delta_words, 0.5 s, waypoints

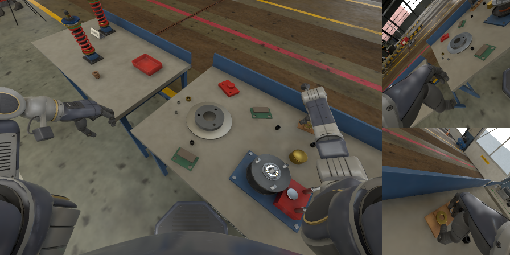R 592 624 420, 5 100 0, 100 -5 -2, 29, tips 16 17 107, 16 77 107, 6 44 75, -10 40 66, -21 39 60. L -309 443 282, 0 100 1, -71 0 -70, 52, tips 15 -13 124, 24 -80 125, 6 -80 125, -10 -40 66, -21 -39 59. Base. Head 0 57. Camera 654, 0 84 54, 100 0 0

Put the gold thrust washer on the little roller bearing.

R right 1 down 21 tipaway 0 open 1t501500500i500500500m500500500r500500500l501500499 L up 1 close 1t500500500i500500500m500501500r500500500l499500500 B500500500
